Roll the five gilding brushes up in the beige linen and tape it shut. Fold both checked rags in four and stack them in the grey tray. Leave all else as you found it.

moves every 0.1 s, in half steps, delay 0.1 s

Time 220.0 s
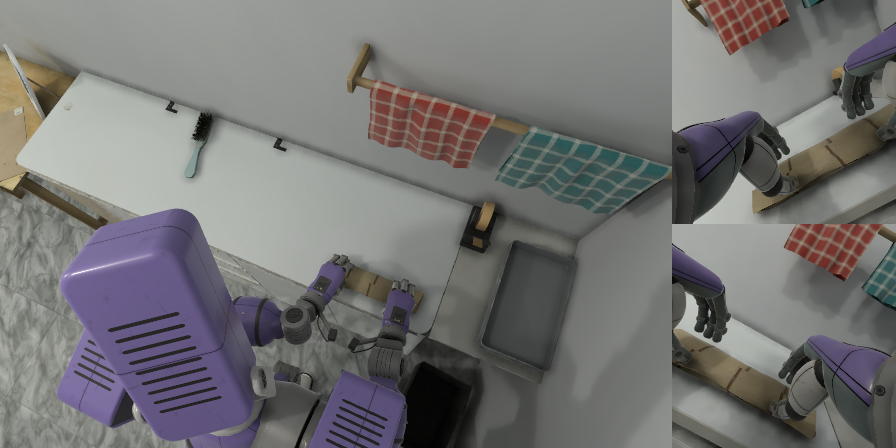C568 R516782309504590544536458583034t515522624i521571625m504571625r488571622e494747193 L484782323530590533464542417034t515478624i521429626m504429625r487429622e384749292

R497486494483500507500 L497486494483500507500
R497488494481500507500 L497488492483500507500
R497492492479500510500 L497492492481500509500
R497496492479500510500 L497496492479500510500
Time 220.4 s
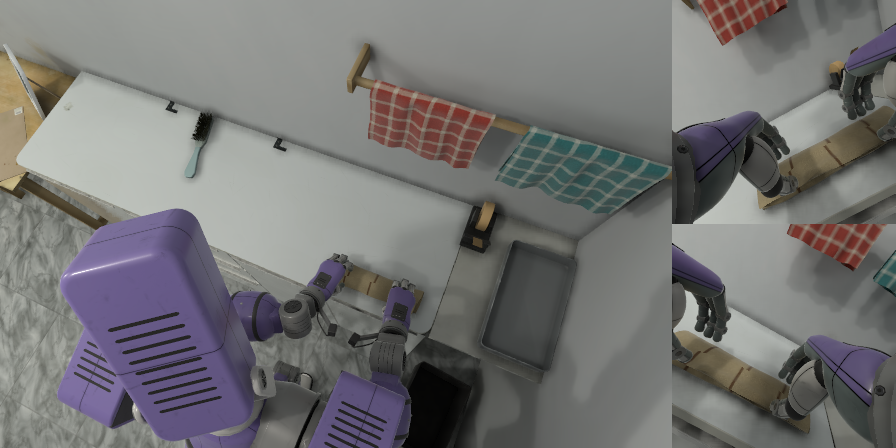C568 R515779307500594533538470587033t515523624i521571625m504571625r488571622e497748195 L483779321525594522462531413034t515478624i521429626m504429625r487429622e385748294

R497498492479500510500 L497498492479500510500
R497498492479500510500 L496500490479500510500e511496516
R496500490477500508500 L496500490479500510500
R496500490477500510500 L496500490477500510500
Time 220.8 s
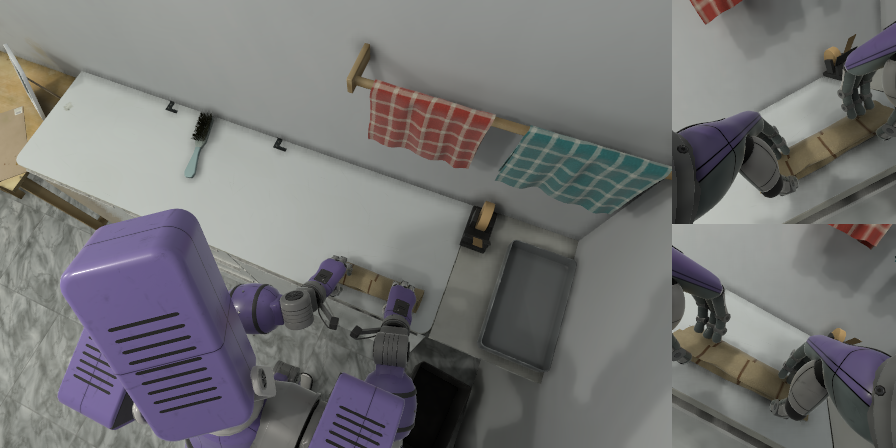C568 R513779304492599515540489591033t515523624i521571625m504571625r488571622e502750202 L482779318517598505460512409034t515478624i521429626m504429625r487429622e388748297

R497500494477500510500 L497500492477500510500
R500500498479500510500 L497500496479500510500
R500506500479500510500 L500506500479500510500
R500510500479500510500 L500510502479500510500
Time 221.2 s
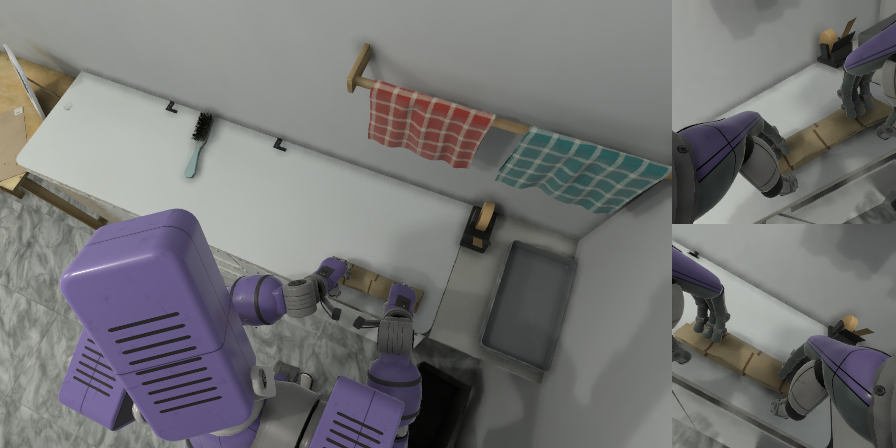C568 R513780303484599499541508591033t515523624i521571625m504571625r488571622e505752209 L481780316510599488460493409034t515478624i521429626m504429625r487429622e392747299

R500512500479500508500 L500512502479500508500
R500512500481500507500 L500514500481500507500
R497510496487500506500 L497510496487500506500
R496508490491498506500 L496506490491500506500
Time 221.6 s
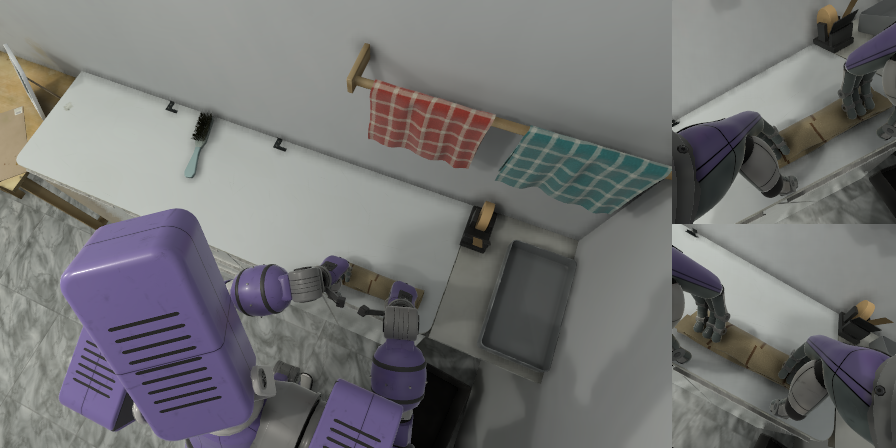C568 R513782302479597487540521589033t515523624i521571625m504571625r488571622e507753215 L481782316505597476460480410034t515478624i521429626m504429625r487429622e394747300

R496504489492498503500 L494504487492500503500
R496504487494500501500 L494506487494500503500
R494506489496500501500 L494506489
R494506489 L496506489498500500500
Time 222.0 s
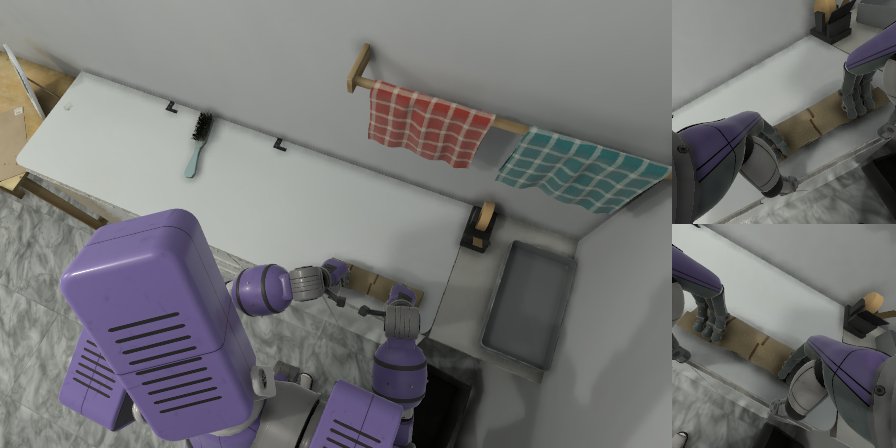C568 R511783299477596482539526588033t515523624i521571625m504571625r488571622e508753215 L480783313502596471461474412034t515478624i521429626m504429625r487429622e395748299

R494506491498500502500 L496506490498500500500
R497504492 L497504492
Le497496505
hold
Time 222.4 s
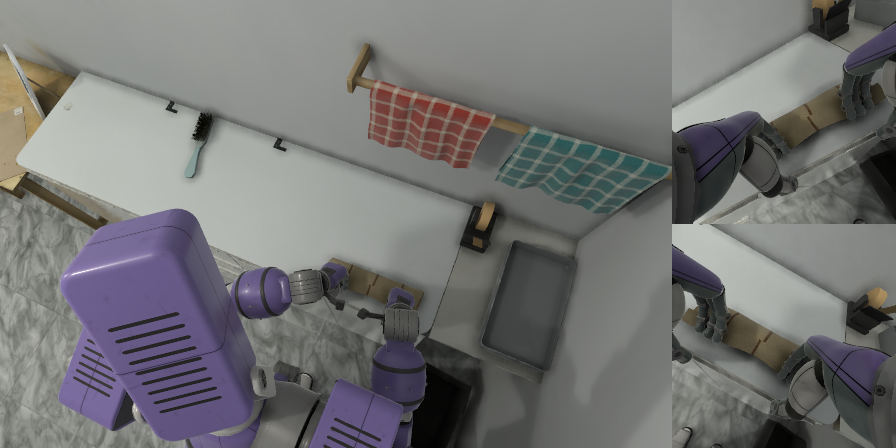C568 R510784297476595481539528588033t515523624i521571625m504571625r488571622e507752214 L479784311502595470461473412034t515478624i521429626m504429625r487429622e394748299

R500502500
hold
hold
hold
R500496502 L500496500
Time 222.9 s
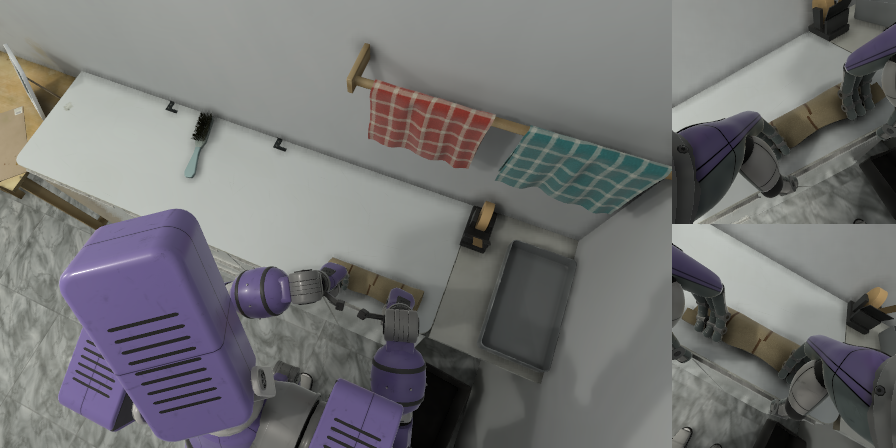C568 R510784297476595481539528588033t515523624i521571625m504571625r488571622e507752213 L479784311502595470461473412034t515478624i521429626m504429625r487429622e394747299

R500492502 L500492500
R500486502502502498500 L500488502502500500500
R501486504504502497500 L503486506504500499500
R503488508506500497500 L504490510506500497500
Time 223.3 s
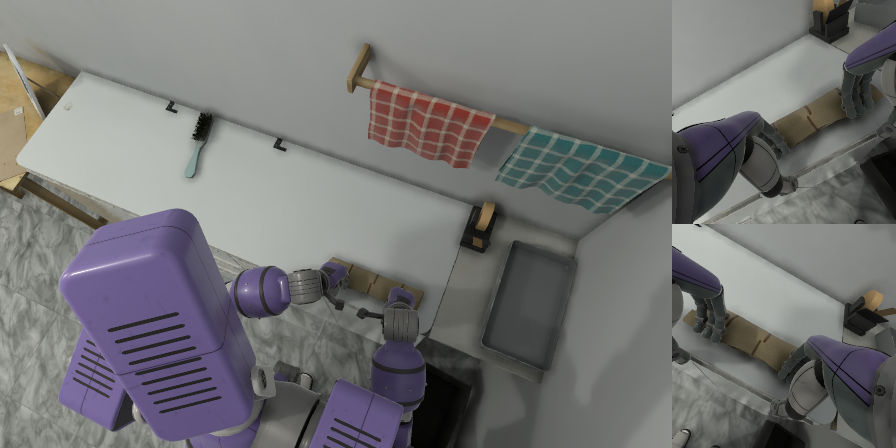C568 R511782298477596482540526588033t515523624i521571625m504571625r488571622e507752214 L479782312502596471461475411034t515478624i521429626m504429625r487429622e394747300

R506492511508500497500 L506492511506502497500
R506496513510500496500 L506496513508502497500
R506498513510500496500 L506500513510500496500
R503506508506500497500 L501506508
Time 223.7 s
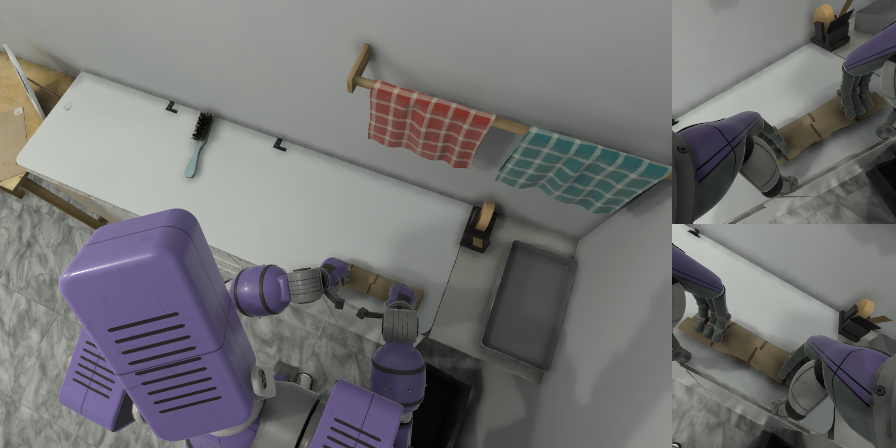C568 R512781301479597488540520589033t515523624i521571625m504571625r488571622e507752214 L480781315504597476460480411034t515478624i521429626m504429625r487429622e394747300

R500514502 L500512502
R500512500502500500500 L500514500502500500500
R500510500 L500510500
hold
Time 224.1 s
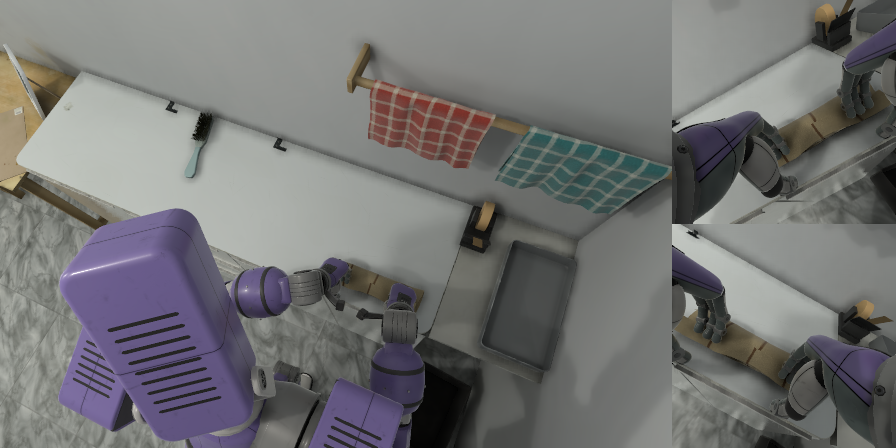C568 R512783301480598490540517590033t515523624i521571625m504571625r488571622e506752212 L480783315505598479460482410034t515478624i521429626m504429625r487429622e393747299

hold
L500502500
Rm500501500
hold
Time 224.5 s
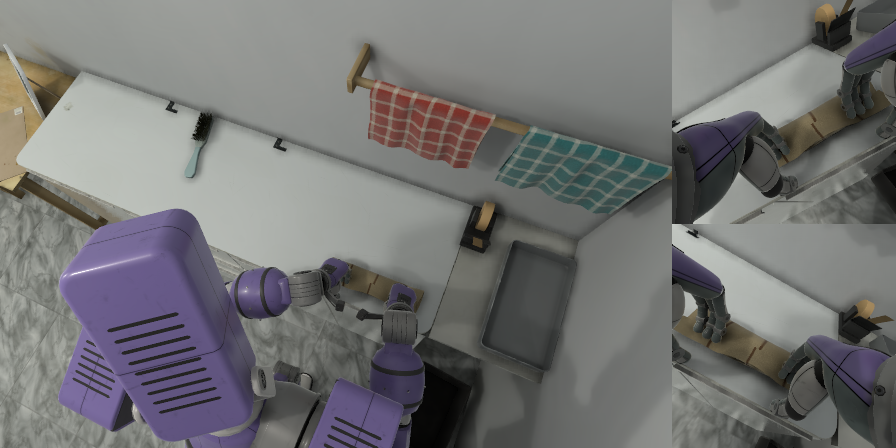C568 R512783301481598490540517590033t515523624i521571625m504570625r488571622e506752212 L480783315505598479460483410033t515478624i521429626m504429625r487429622e393747299

hold
hold
R500502500 L500502500
R500504500 Lm500499501
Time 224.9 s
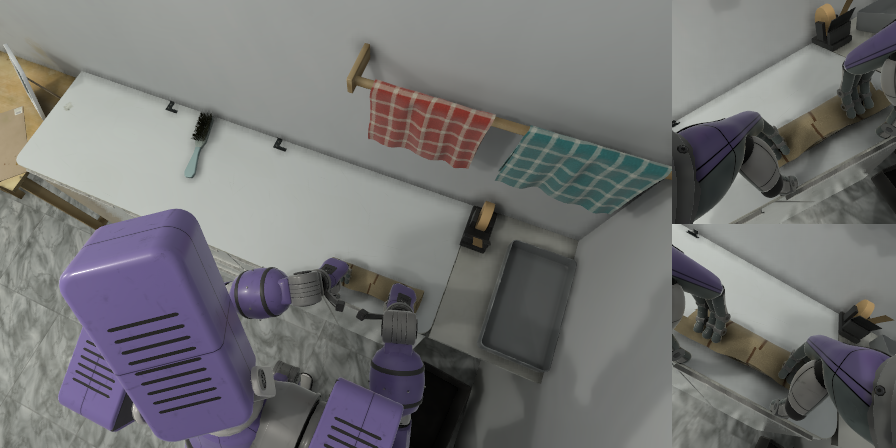C568 R512783301481598490540517590033t515523624i521571625m504571625r488571622e506752212 L480783315505598479460483410034t515478624i521429626m504429625r487429622e393747299

R500506500m500500501 L500504500
hold
R498504500
Lm499498500
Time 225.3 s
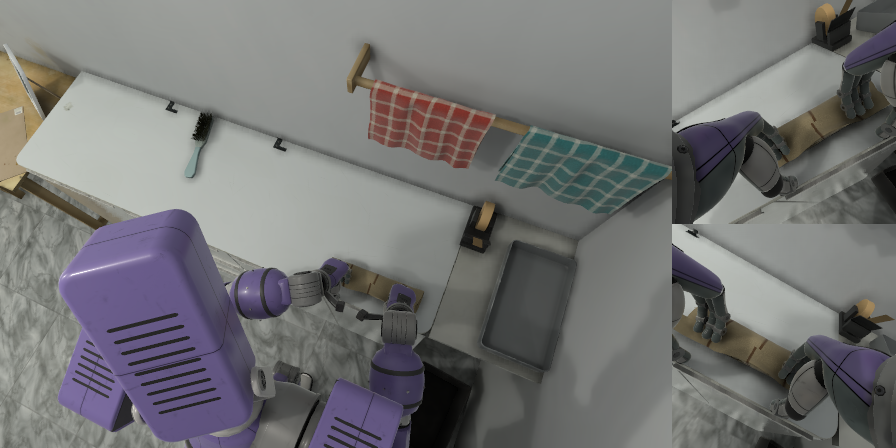C568 R512784301481598490540517590032t515523624i521571625m504570625r488571622e506752212 L480784315505598479460483410033t515478624i521429626m504430626r487429622e393747299

Rm499502500
hold
R500504500
Rm500503501
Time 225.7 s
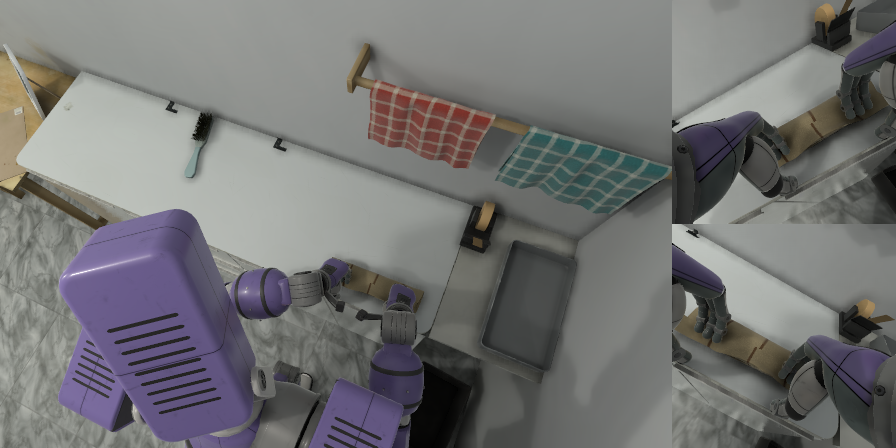C568 R512784301481598490540517590032t515523624i521571625m504570625r488571622e506752212 L480784315505598479460483410033t515478624i521429626m504430625r487429622e393747299

hold
Ri500501501 L500502500
Lm500498501
hold
R500504498i500501500 L500502500m501498501
R499502496 L497504496
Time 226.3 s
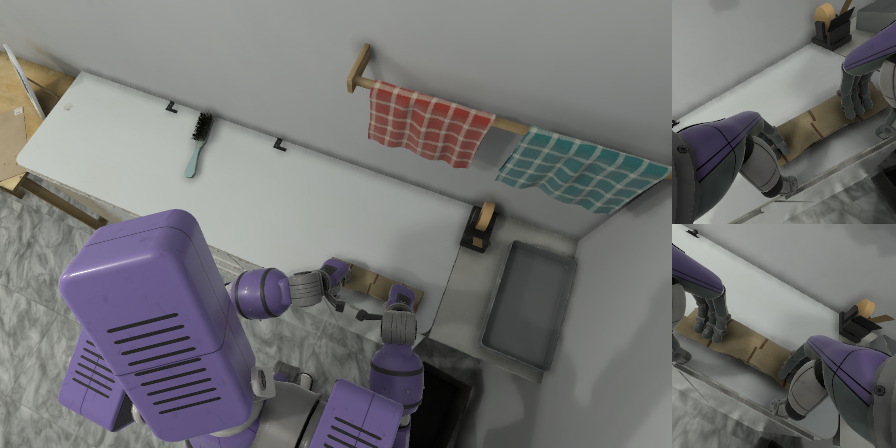C568 R512784301481598490540517590033t515523624i521570626m504571625r488571622e506752212 L480784315505598479460483410034t515478624i521429626m504429625r487429622e393747299

R499502494m500503501 L497502494
R497504494i500501500 L499502492m500498500
R497502494 L499502492
R497502492 L497502492
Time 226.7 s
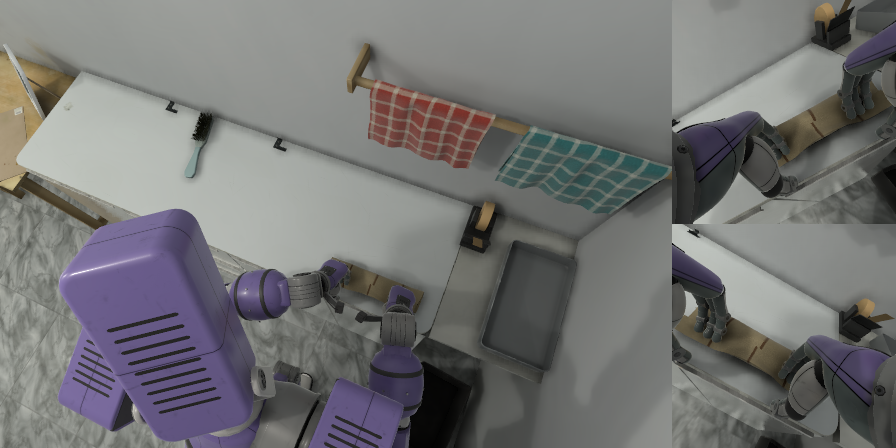C568 R511784300481598490540517590034t515523624i521571626m504572626r488571622e505752211 L480784314505598479460483410034t515478624i521429626m504428625r487429622e393748298

R497502492m500501500 L497502494
R497502494 L497502494
R499502494 L497502494
R499500494i500499500m500499500 L497502494m499500500
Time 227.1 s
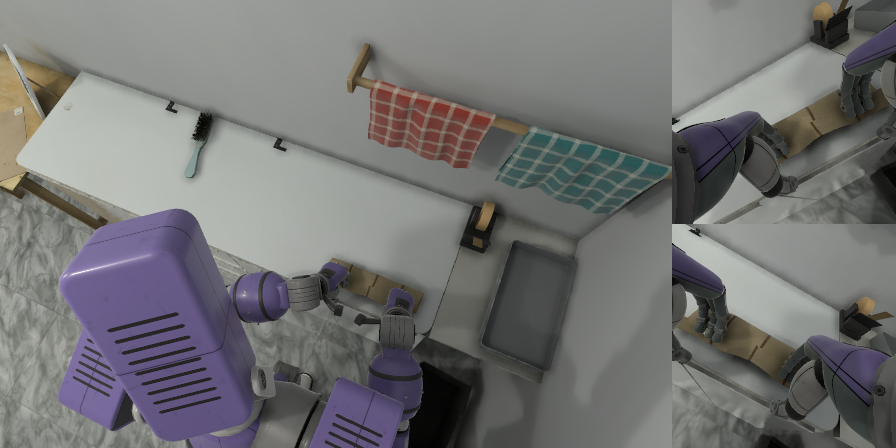C568 R511784299481598490540517590034t515523624i521572626m504573626r488571622e505752209 L479784312505598479460482410034t515478624i521429626m504427625r487429622e392748298

R497502494 L499504492m500501500
R497504494 L499504492
R497504494m500499500 L499504492m500501500
R497504492 L497504494m500501500
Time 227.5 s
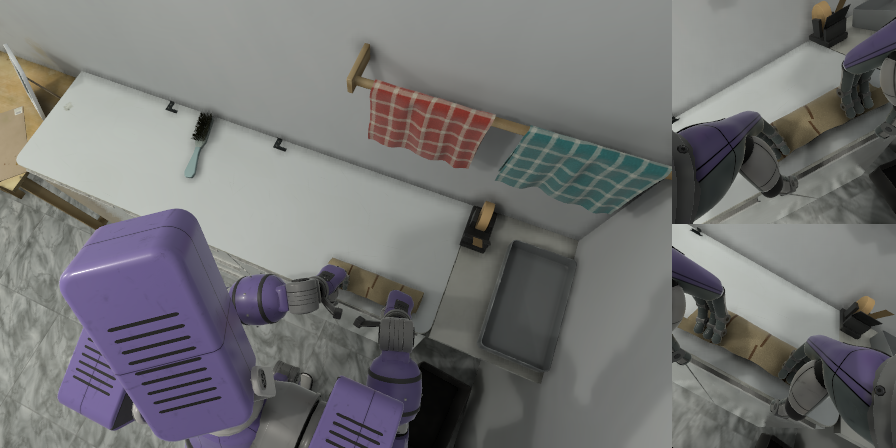C568 R510785297480598490540517590033t515523624i521571626m504572626r488571622e505752208 L479785311505598479460482410034t515478624i521429626m504428625r487429622e392748297

R497504494 L497502494
hold
hold
hold
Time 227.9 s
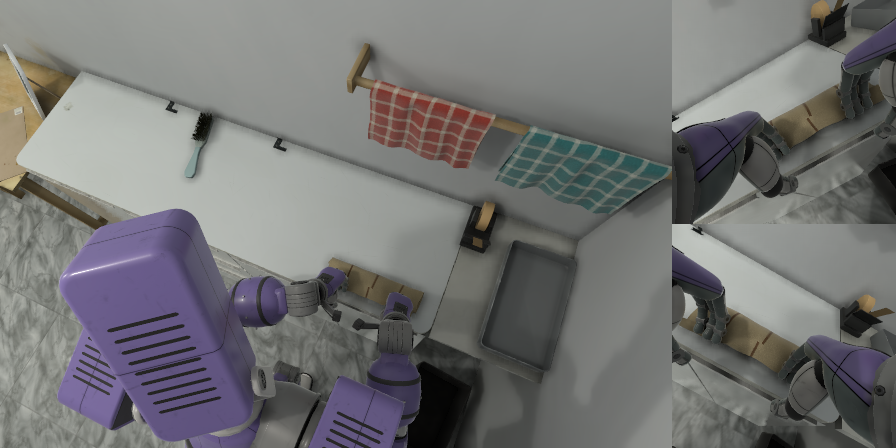C568 R510785296481598490540517590033t515523624i521571626m504571626r488571622e504751207 L478785310505598479460482410034t515478624i521429626m504429625r487429622e391748296

hold
hold
R498496498t500498500i500502500m500501500r500502500 L500496500t500502500i500497500m500497500r500497500
R497492496502500500500t500493500i500507500m500507500r500507500 L500492498502500498500t500508500i500491500m500492500r500492500
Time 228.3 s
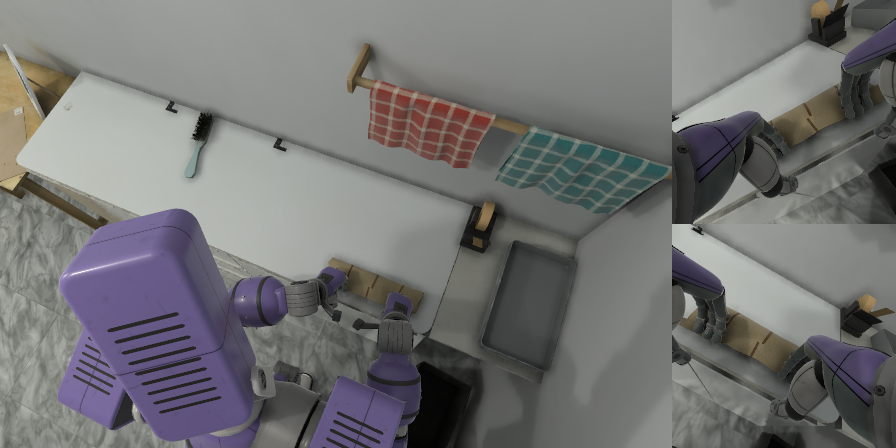C568 R510785296480598490540518590033t515523624i521571626m504571626r488571622e504751207 L478785310505598479460482410034t515478624i521429626m504429625r487429622e391748296

R499486494504500499500t500487500i500513500m500512500r500513500 L498486498504498497500t500513500i500486500m500487500r500487500
R499482496504500499500t500484500i500516500m500516500r500515500 L498484498504498497500t500517500i500484500m500484500r500485500
R500482500506500497500t500486500i500513500m500513500r500513500 L500482500504500497500i500488500m500488500r500488500
R503484504506500497500 L501484504506500499500
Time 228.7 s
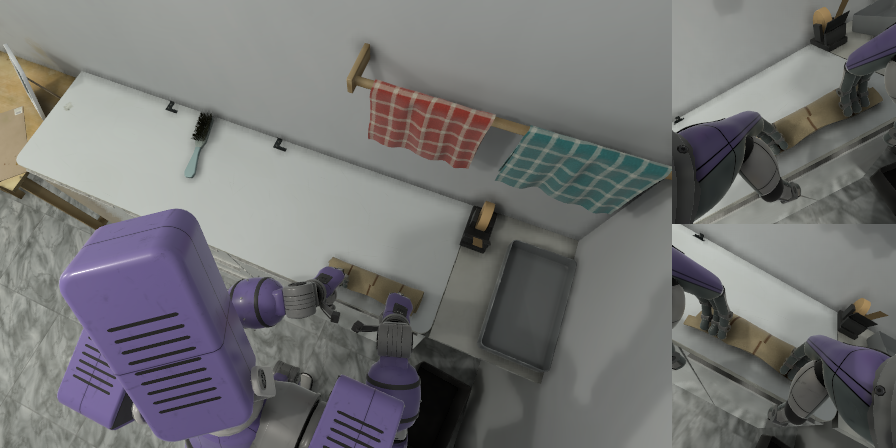C568 R509782296481598493540515590062t515509625i521586626m504586626r488586622e504751205 L478782310507598481460485409065t515493624i521413626m504413625r487413622e390748296

R504486510506500497500 L504486510506500499500
R506488513 L506488513504500497500
R507492515504500499500 L507490515504500497500
R507494515504500499500 L507494515504500497500
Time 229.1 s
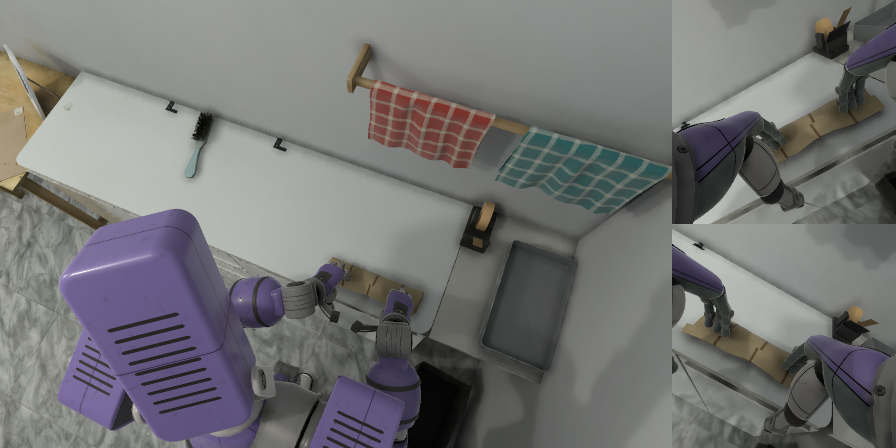C568 R510779298483598496541511591073t515503625i521590626m504591626r487591622e504751206 L479779312509598484460489409073t515497624i521409626m504410625r487409622e391748297

R507494517504500497500 L509496517504500499500
R509494517504500497500 L509496517504500499500
R509498517504500499500 L507498517504500497500
R507500517504500499500 L507500517504500497500
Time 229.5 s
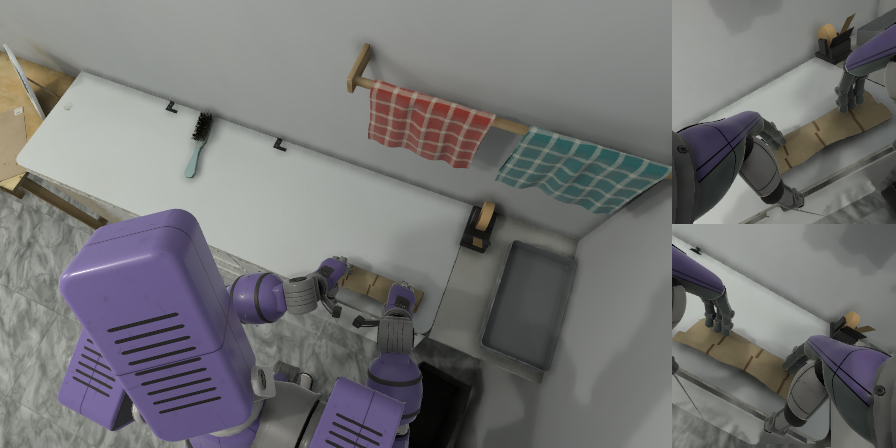C568 R512778301484599499541508591073t515502625i521590626m504591626r487591622e505752208 L481778315510599487460492409073t515497624i521409626m504409625r487409622e392748298

R507502517504500497500 L507502517504500499500
R507504517504500497500 L507502517504500499500
R507504517504500499500 L507502517504500497500
R507502517504500499500 L509504519504500497500
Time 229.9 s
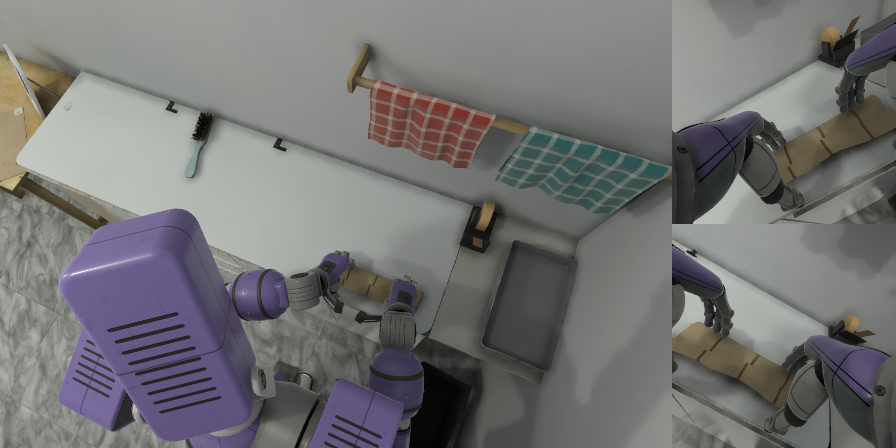C568 R514779306485599502541505591073t515502625i521590626m504591626r487591622e506752211 L482778320511599490460495409073t515497624i521409626m504409625r487409622e393747299

R509504517504500497500 L507506517504500499500
R507506515504500497500 L507506515504500499500e500496510
R504512511504500499500 L506510511504500497500
R503516508 L503516508
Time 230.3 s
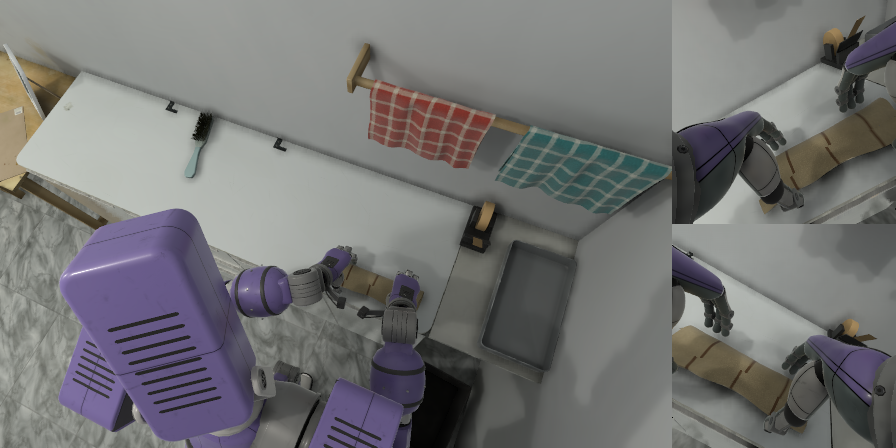C568 R516780309487599504541502591073t515502625i521590626m504591626r487591622e506752213 L484780324512599493460498409073t515497624i521409626m504409625r487409622e393746301

R503518504 L501520504
R500518502 L500518502
R500520500 L500520500
R500520500498500500500 L500520500498500500500
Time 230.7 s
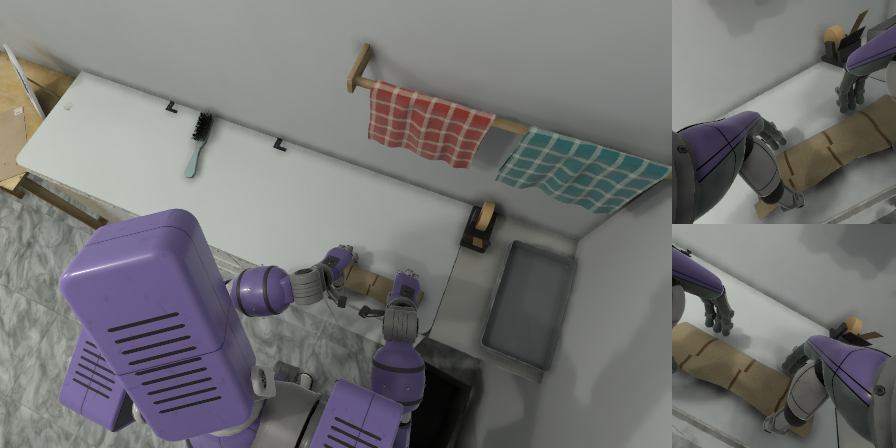C568 R516783310486599505541501591073t515502625i521590626m504591626r487591622e506752213 L485783324513599493460499409073t515497624i521409626m504409625r487409622e393747300

R500516500 L500516500
R500510500 L500510500
R500506500
L500502500
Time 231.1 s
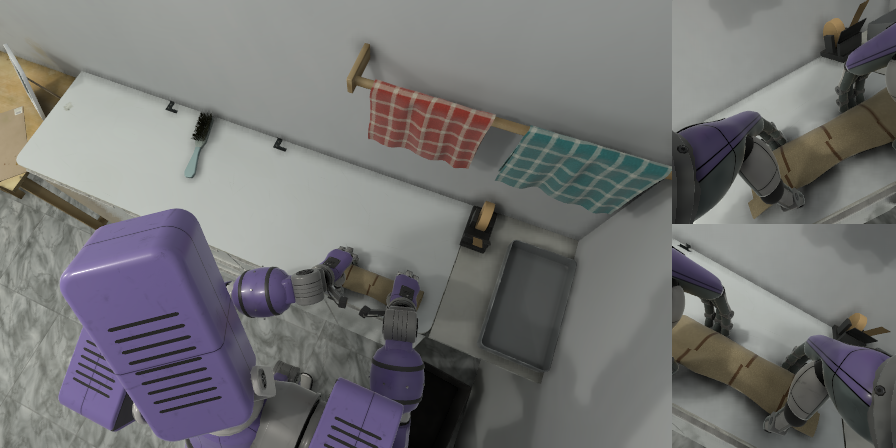C568 R516787310486599504541502591073t515502625i521590626m504591626r487591622e505753213 L484787324512599492460498409073t515497624i521409626m504409625r487409622e393747299

hold
hold
R500500498t500502500i500499500m500498500r500498500 Lt500495500i500501500m500503500r500503500
Rt500508500i500493500m500492500r500492500 L500500498t500490500i500507500m500508500r500508500
R500500498t500511500i500490500m500488500r500488500 L499500496t500486500i500510500m500512500r500512500
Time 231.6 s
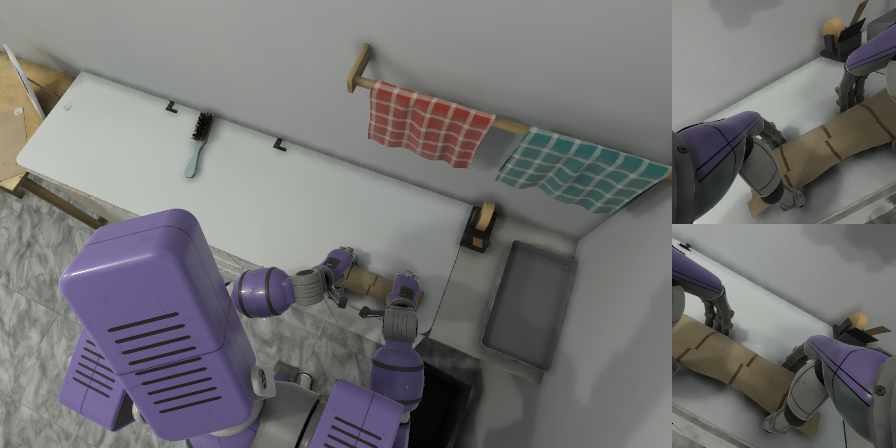C568 R516787310486599504541502591071t515503625i521590626m504590626r488590622e505752212 L484787324513599492460498409069t515495624i521410626m504411625r487411622e393747299

R499500496t500511500i500490500m500488500r500488500 Lt500488500i500510500m500512500r500512500
Rt500510500i500489500m500488500r500488500 L500498498t500489500i500511500m500512500r500512500
R500500498t500510500i500488500m500489500r500489500 L500498498t500491500i500512500m500511500r500511500
R498500498t500510500i500494500m500494500r500494500 L498500498i500511500m500505500r500505500
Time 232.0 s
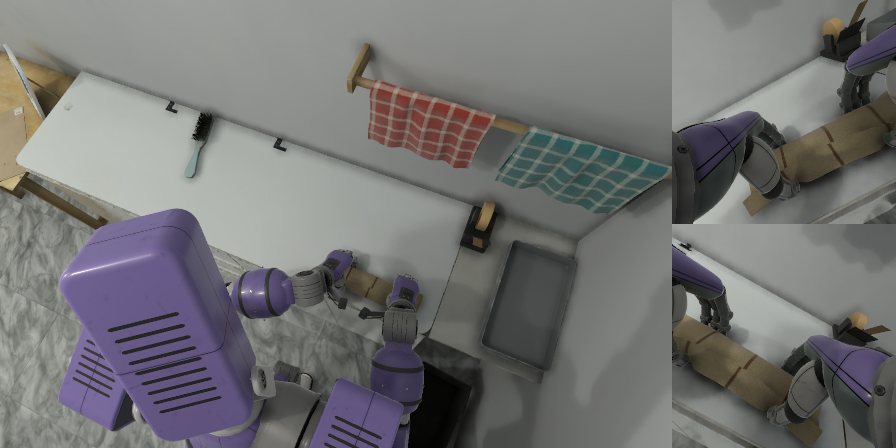C568 R516787309486599504541502591049t515514625i521578626m504577626r488577622e505752212 L484787324513599492460498409045t515483624i521421626m504424626r487424622e393747299

Rt500499499i500493499m500493499r500495500 L497502496t500500499i500503499m500501499r500503500
R498502498t501505499m500496499r500493500 Lt500494499i499506499m500503499r500504500
R497502496t501509498i500493498m500495498 L499502496t500491498i499508498m500504499
Ri500494499
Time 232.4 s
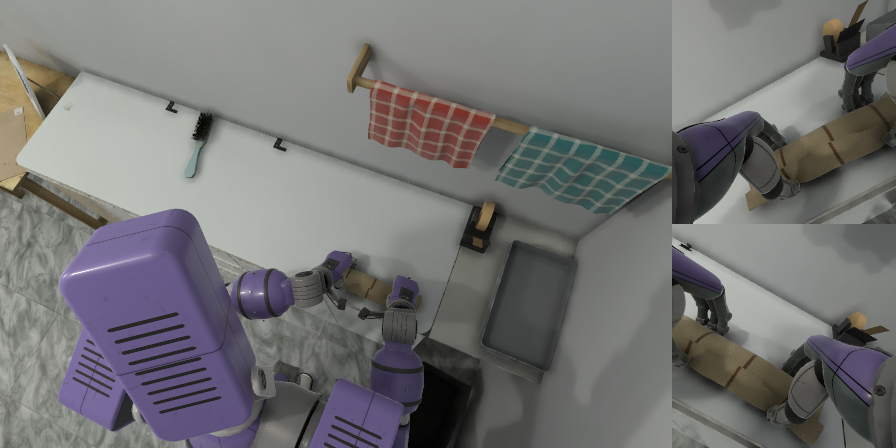C568 R516786309486599504541502591043t515513624i521571626m504571626r487569622e505752211 L484787323513599492460498408041t515483624i521424626m504429625r487432622e392747299

R499502496 L499502496t501491499
Rt500509499i500494499m500497499r500497499
R498504498t500510499i500494499m500496499r500497499 L497504496t501493499i500507499m500501500
R498504498t500511499i500493499 Lt500492499i500508499
